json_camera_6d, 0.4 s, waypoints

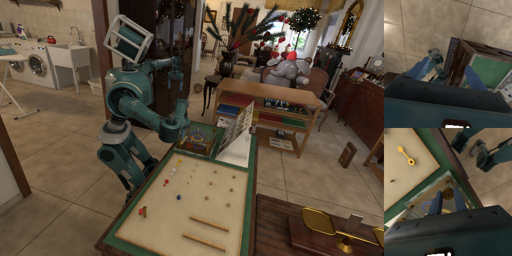R -73 44 1189, -10 86 50, -75 -39 53, 27. L -133 -313 1560, -9 88 47, 95 22 -24, 86. Base. Camera 714, 9 -88 -47
{"right": {"position": [-0.073, 0.044, 1.189], "rotation": [-0.652, 0.322, -0.686, -0.752, -0.389, 0.532], "gripper": 0.027}, "left": {"position": [-0.133, -0.313, 1.560], "rotation": [0.311, -0.422, 0.851, 0.946, 0.222, -0.236], "gripper": 0.086}, "base": [0.000, 0.000, 0.000]}

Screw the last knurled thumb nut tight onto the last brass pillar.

{"right": {"position": [-0.073, 0.044, 1.190], "rotation": [-0.995, -0.099, -0.029, 0.024, -0.497, 0.868], "gripper": 0.000}, "left": {"position": [-0.133, -0.313, 1.560], "rotation": [0.311, -0.422, 0.851, 0.946, 0.222, -0.236], "gripper": 0.086}, "base": [0.000, 0.000, 0.000]}
